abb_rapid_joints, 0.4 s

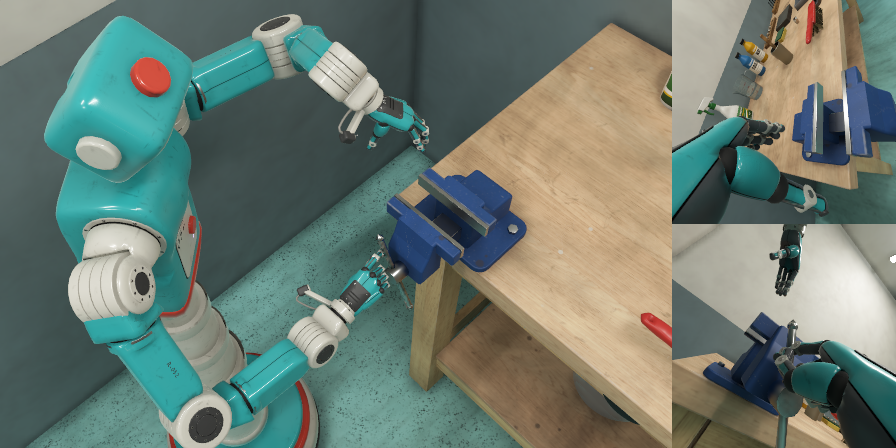R joints 24 33 -51 96 -152 -16 -158, 369 6 935, 49 75 -44, 47 20 86, 0, tips 23 50 64, 20 55 84, 3 27 42, -6 25 39, -15 25 36. L joints 91 41 -60 106 62 -98 55, 394 118 1100, 0 0 -100, -100 0 0, 63, tips 10 8 81, 14 -69 82, 3 -70 83, -8 -70 80, -19 -69 68. Torso joints 391. Camera 384 -544 1909, -8 54 -84, 100 5 -6
T_ROB_R: MoveAbsJ [23.7,32.7,-50.7,95.6,-151.6,-15.7,-157.7], vmax, fine, tool0;
T_ROB_R: g_MoveTo 0.0;
T_ROB_R: Set_thumb [23.0,50.2,63.6];
T_ROB_R: Set_index [19.9,54.9,83.9];
T_ROB_R: Set_middle [3.5,26.5,42.1];
T_ROB_R: Set_ring [-6.4,24.5,38.9];
T_ROB_R: Set_little [-14.6,24.9,35.7];
T_ROB_L: MoveAbsJ [90.8,41.3,-60.3,105.8,61.9,-98.1,54.6], vmax, fine, tool0;
T_ROB_L: g_MoveTo 63.4;
T_ROB_L: Set_thumb [9.9,7.6,81.3];
T_ROB_L: Set_index [13.9,-69.4,82.1];
T_ROB_L: Set_middle [2.7,-69.7,82.7];
T_ROB_L: Set_ring [-8.3,-70.2,80.2];
T_ROB_L: Set_little [-18.6,-68.6,67.6];
Set_torso [391.0];

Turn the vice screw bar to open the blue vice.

T_ROB_R: MoveAbsJ [25.6,31.9,-46.5,84.5,-149.8,-16.9,-156.9], vmax, fine, tool0;
T_ROB_R: Set_thumb [21.7,52.5,62.4];
T_ROB_R: Set_index [23.5,73.7,79.8];
T_ROB_R: Set_middle [3.8,26.9,42.7];
T_ROB_R: Set_ring [-6.5,24.5,39.1];
T_ROB_R: Set_little [-14.6,24.6,35.6];
T_ROB_L: MoveAbsJ [90.6,41.1,-60.4,105.2,61.8,-97.8,54.3], vmax, fine, tool0;
